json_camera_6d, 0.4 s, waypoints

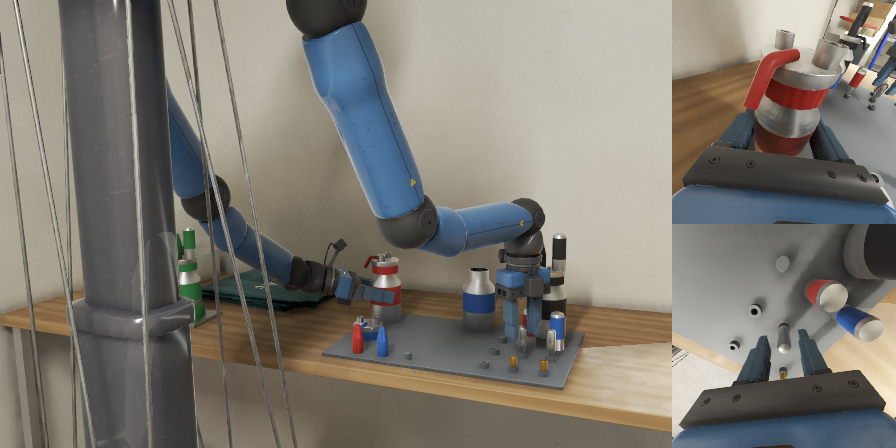R 366 208 1352, 3 99 16, 94 -8 33, 40. L 118 161 1619, 97 21 14, 11 16 -98, 71. Base. Camera 1338, -3 -99 -16
{"right": {"position": [0.366, 0.208, 1.352], "rotation": [-0.340, -0.141, 0.930, 0.940, -0.082, 0.332], "gripper": 0.040}, "left": {"position": [0.118, 0.161, 1.619], "rotation": [0.229, -0.965, -0.129, 0.113, 0.157, -0.981], "gripper": 0.071}, "base": [0.000, 0.000, 0.000]}

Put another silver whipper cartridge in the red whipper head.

{"right": {"position": [0.367, 0.213, 1.353], "rotation": [-0.342, -0.142, 0.929, 0.939, -0.084, 0.333], "gripper": 0.008}, "left": {"position": [0.118, 0.161, 1.618], "rotation": [0.230, -0.965, -0.129, 0.111, 0.157, -0.981], "gripper": 0.060}, "base": [0.000, 0.000, 0.000]}
